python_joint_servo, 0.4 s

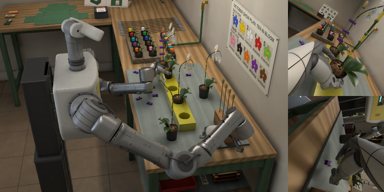R joints 52 28 -33 74 107 -97 -136, 637 -48 42, 15 69 -71, -98 21 0, 15, tips 16 29 122, 18 72 123, 7 47 81, -11 43 72. L joints 0 40 -14 120 -29 -93 151, 545 522 109, 86 26 -43, 30 -95 3, 34, tips 13 -16 133, 17 -85 135, 7 -49 68, -11 -47 60. Torso joints 698. Base. Camera 125 -1339 1163, 12 83 -54, 99 -16 -2
right.servo_j([0.913, 0.489, -0.584, 1.296, 1.869, -1.695, -2.372])
right.gripper.move(0.015)
right.move_thumb(0.016, 0.029, 0.122)
right.move_index(0.018, 0.072, 0.123)
right.move_middle(0.007, 0.047, 0.081)
right.move_ring(-0.011, 0.043, 0.072)
left.servo_j([0.003, 0.698, -0.243, 2.099, -0.498, -1.615, 2.632])
left.gripper.move(0.034)
left.move_thumb(0.013, -0.016, 0.133)
left.move_index(0.017, -0.085, 0.135)
left.move_middle(0.007, -0.049, 0.068)
left.move_ring(-0.011, -0.047, 0.060)
torso.move(0.698)
base.move(0.000, 0.000, 0.000)

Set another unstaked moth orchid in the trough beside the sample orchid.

right.servo_j([0.913, 0.489, -0.584, 1.298, 1.869, -1.695, -2.370])
right.move_index(0.017, 0.073, 0.124)
left.servo_j([-0.029, 0.609, -0.211, 2.039, -0.572, -1.524, 2.614])
left.gripper.move(0.020)
left.move_thumb(0.013, -0.024, 0.132)
left.move_index(0.017, -0.079, 0.134)
left.move_middle(0.007, -0.048, 0.068)
